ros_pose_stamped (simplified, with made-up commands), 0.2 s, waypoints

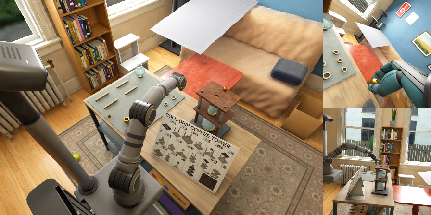R 656 208 266, 11 3 -99, 95 30 12, 12, tips 13 26 104, 18 52 105, 3 49 106. Base. Camera -36 -303 1063, 47 46 -75, 70 -72 -1
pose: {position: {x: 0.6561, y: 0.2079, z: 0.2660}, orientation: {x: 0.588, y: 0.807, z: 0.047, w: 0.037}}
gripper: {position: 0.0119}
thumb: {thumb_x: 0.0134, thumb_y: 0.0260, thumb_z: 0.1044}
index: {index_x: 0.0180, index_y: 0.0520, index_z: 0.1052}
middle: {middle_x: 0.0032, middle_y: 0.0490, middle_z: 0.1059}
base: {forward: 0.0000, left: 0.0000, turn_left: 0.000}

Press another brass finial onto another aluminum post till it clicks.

pose: {position: {x: 0.6551, y: 0.1784, z: 0.3128}, orientation: {x: 0.591, y: 0.804, z: 0.047, w: 0.037}}
gripper: {position: 0.0000}
thumb: {thumb_x: 0.0142, thumb_y: 0.0369, thumb_z: 0.1014}
index: {index_x: 0.0171, index_y: 0.0440, index_z: 0.1022}
middle: {middle_x: 0.0033, middle_y: 0.0441, middle_z: 0.1030}
